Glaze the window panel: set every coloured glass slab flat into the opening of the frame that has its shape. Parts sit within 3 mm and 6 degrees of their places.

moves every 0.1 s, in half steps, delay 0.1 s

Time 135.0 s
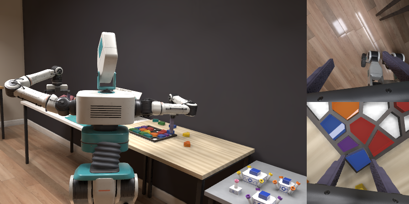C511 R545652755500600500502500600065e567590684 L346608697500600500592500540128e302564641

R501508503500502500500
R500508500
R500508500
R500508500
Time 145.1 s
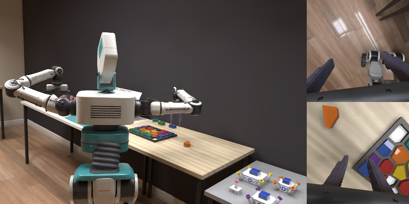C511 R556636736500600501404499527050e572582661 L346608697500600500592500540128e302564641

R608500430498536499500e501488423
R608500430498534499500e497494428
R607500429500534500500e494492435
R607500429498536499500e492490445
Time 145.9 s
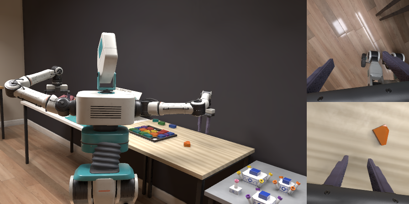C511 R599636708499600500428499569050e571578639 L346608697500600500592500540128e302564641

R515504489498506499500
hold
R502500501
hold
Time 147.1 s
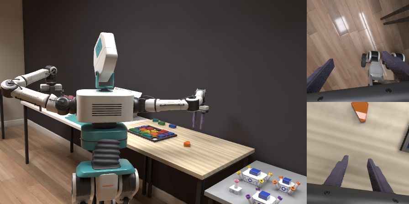C511 R588637743499600500422500563050e566578666 L334608697500600500585500553128e299564636

B550503572
B549503571
R500498500 B546503567
B541503559
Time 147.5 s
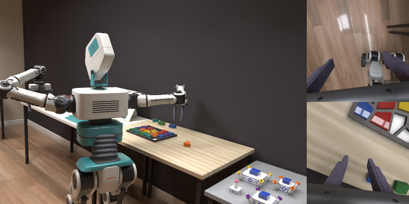C511 R555637793500600499410500544050e550578714 L316608694500600500572500570128e296564626

B534502549
B525501537
R503500497 B515500523
R504500495502500501500 L502498501
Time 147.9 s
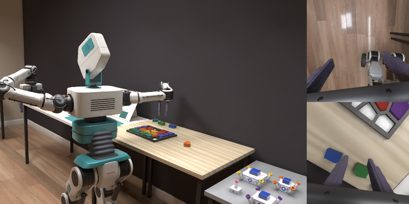C511 R528636821500600499405500532050e532578745 L305608690500600500561500579128e294564619

R506500496
hold
hold
R497500501
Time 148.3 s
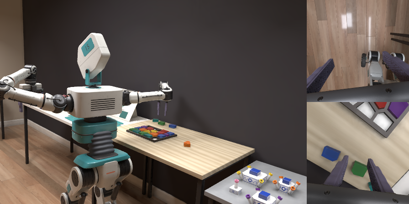C511 R528636822500600500405500531050e531578747 L305608690500600500561500579128e294564619

hold
hold
R499500502500500500522
R497502507500494500500
R494506519500486500500
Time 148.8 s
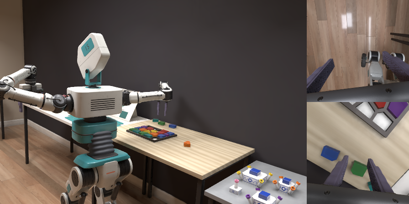C511 R527636822500600500405500531050e531578747 L305608690500600500561500579128e294564619

R484514550500468500500
R474522580500450500500
R467530603500434500500
R464536615501426498500
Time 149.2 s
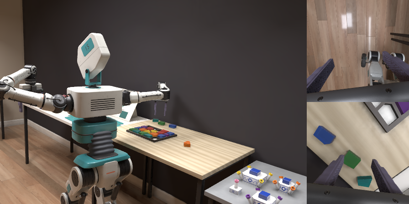C511 R522641838499600499400499495072e524581764 L305608690500600500561500579128e294564619

R466540609503430499500
R471540594503442499500
R482538562503462499500
R492532531501480498500
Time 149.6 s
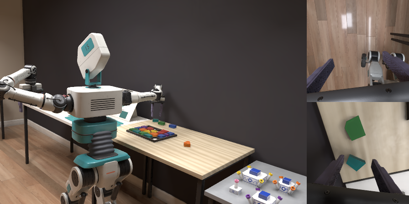C511 R516650857499600499411499454072e508587783 L305608690500600500561500579128e294564619

R499518513501492498500
R500506504503498499500
hold
hold
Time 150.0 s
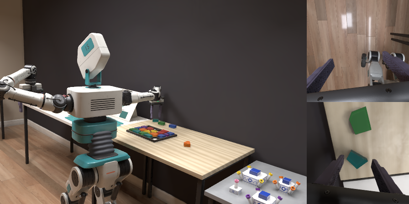C511 R516652859500600500413500451072e506588784 L305608690500600500561500579128e294564619

R499508502
R501516503
R502520501
R500520500
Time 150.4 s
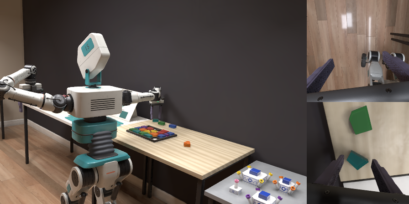C511 R516655859500600500413500451072e506588784 L305608690500600500561500579128e294564619

R500516500
R500512500
R500506500
hold
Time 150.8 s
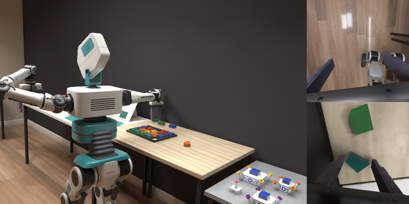C511 R516658859500600500413500451072e506589784 L305608690500600500561500579128e294564619

hold
R498500499500500500482
hold
R500500500
hold
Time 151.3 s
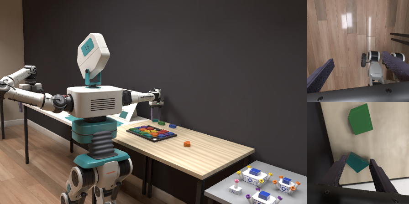C511 R516658859500600500413500451061e506589784 L305608690500600500561500579128e294564619

R500496500
R500480500500498500492
R501460498
R501450492500494500500
R501450481500484500500
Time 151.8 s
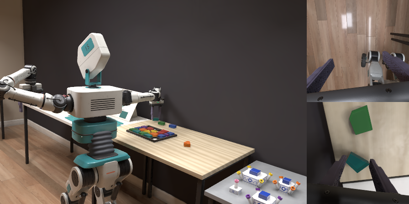C511 R516653859500600500413500450060e507588784 L305608690500600500561500579128e294564619

R500458457500460500500
R499468428500436500500
R500480405499416502500e575472412
R499490392497404501500e567474400
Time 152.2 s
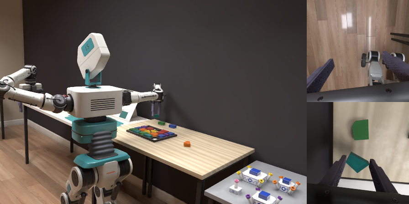C511 R516644850501600501431501428060e516584774 L305608690500600500561500579128e294564619

R498498387497398501500e556480400
R499500385497398501500
R499502385497398501500
R499502385497398501500
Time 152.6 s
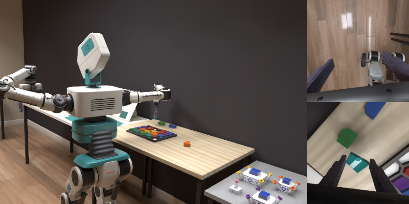C511 R516643823501600501508501400060e531577745 L305608690500600500561500579128e294564619

R498500387497398501500e519494395
R498502389497400501500e511504399
R499508400497408501500e504506405
R500512416497422501500e498508424
